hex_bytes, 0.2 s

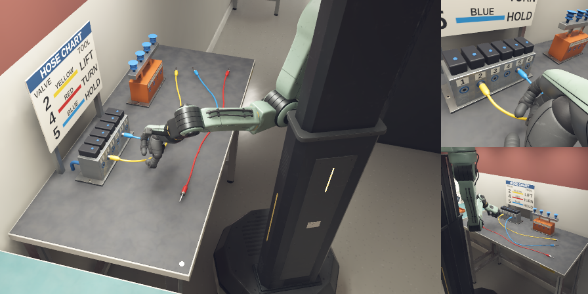R -195 890 864, -34 91 -23, -38 9 92, 15, tips 22 32 129, 23 80 131, 8 53 89, -13 49 80. Base. Camera 976, 3 69 72, 100 -5 0

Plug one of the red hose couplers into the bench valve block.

70F7387D98D78235A4DDC800800800800800800800800800800800800800800800
